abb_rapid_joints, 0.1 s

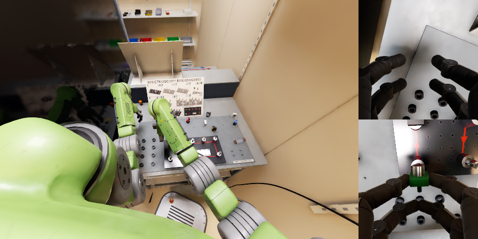R joints -55 25 43 40 126 140 -26, 392 242 132, -1 -2 -100, -89 -45 2, 18, tips 18 -15 146, 18 18 146, -18 5 142, -18 -5 142. L joints 40 2 60 48 125 141 -137, 441 502 110, 0 0 -100, 74 -67 0, 32, tips 18 24 147, 18 -24 147, -18 -23 147, -18 24 147. Torso joints 785. Base. Camera 102 33 764, 56 23 -80, 39 -92 0
T_ROB_R: MoveAbsJ [-54.8,24.9,42.8,39.7,126.1,139.6,-25.6], vmax, fine, tool0;
T_ROB_R: g_MoveTo 17.6;
T_ROB_R: Set_thumb [18.5,-15.2,146.5];
T_ROB_R: Set_index [18.4,18.5,146.5];
T_ROB_R: Set_middle [-18.4,5.3,142.3];
T_ROB_R: Set_ring [-18.4,-5.2,142.3];
T_ROB_L: MoveAbsJ [40.1,1.5,60.4,47.6,125.1,141.1,-137.0], vmax, fine, tool0;
T_ROB_L: g_MoveTo 31.7;
T_ROB_L: Set_thumb [18.1,24.0,146.7];
T_ROB_L: Set_index [18.4,-23.7,146.7];
T_ROB_L: Set_middle [-18.4,-23.5,146.7];
T_ROB_L: Set_ring [-18.4,23.7,146.7];
Set_torso [785.4];
Set_base [0.0,0.0,0.0];

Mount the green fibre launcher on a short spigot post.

T_ROB_R: MoveAbsJ [-54.8,24.7,42.3,40.0,126.3,138.9,-25.4], vmax, fine, tool0;
T_ROB_R: g_MoveTo 3.0;
T_ROB_R: Set_thumb [18.5,5.9,136.0];
T_ROB_R: Set_index [18.4,-11.8,131.0];
T_ROB_R: Set_middle [-18.4,-11.5,133.4];
T_ROB_R: Set_ring [-18.4,11.6,133.3];
T_ROB_L: g_MoveTo 32.0;
T_ROB_L: Set_thumb [18.0,24.7,146.4];
T_ROB_L: Set_index [18.4,-23.6,146.8];
T_ROB_L: Set_middle [-18.4,-23.8,146.8];
T_ROB_L: Set_ring [-18.4,22.9,146.0];
Set_base [0.0,0.1,0.0];
